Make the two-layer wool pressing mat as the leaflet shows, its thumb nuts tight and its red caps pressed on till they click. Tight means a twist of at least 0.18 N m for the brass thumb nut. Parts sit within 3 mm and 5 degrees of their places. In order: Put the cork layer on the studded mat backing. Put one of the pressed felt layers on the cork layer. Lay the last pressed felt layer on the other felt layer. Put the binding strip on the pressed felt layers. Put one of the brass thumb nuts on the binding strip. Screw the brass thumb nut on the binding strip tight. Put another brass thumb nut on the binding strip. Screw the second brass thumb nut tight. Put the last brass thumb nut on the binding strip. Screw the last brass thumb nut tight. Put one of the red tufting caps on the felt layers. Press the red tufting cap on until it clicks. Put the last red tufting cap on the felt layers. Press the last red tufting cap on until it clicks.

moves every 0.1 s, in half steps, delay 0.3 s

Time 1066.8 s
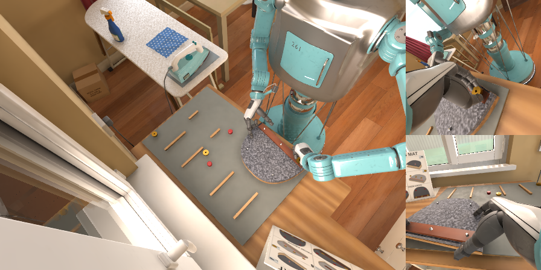C561 R536746386538569438414502449067t515488623i516596626m506544575e545724501 L571743348500600500523500403018t516469624i524436624m506437625e638669327

L500498500499520498500
hold
L499498498502506499500
hold
L500500500500502500500
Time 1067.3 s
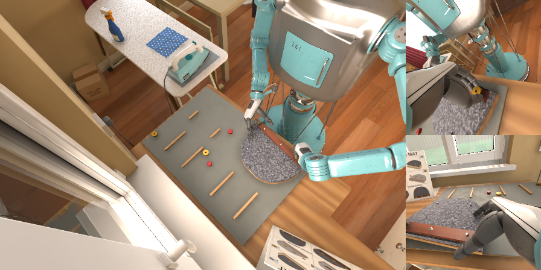C561 R536746386538569438414502449067t515488623i516596626m506544575e545724501 L571743348500600500511500401018t517469624i524436624m506437625e635670327

hold
Ri495499500 Lt495470487m500512495
hold
hold
hold
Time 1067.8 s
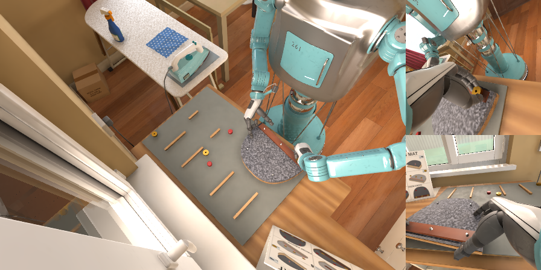C561 R536746386538569438414502449067t515488623i516596626m506544575e545724501 L571743348500600500509500400018t517469624i524436624m506437625e634670327

hold
Ri496500499
Ri495501499
hold
Ri495501499
Ri495501498
Ri495502498
L500498500500506500500
Ri495500500 L500498500500514500500
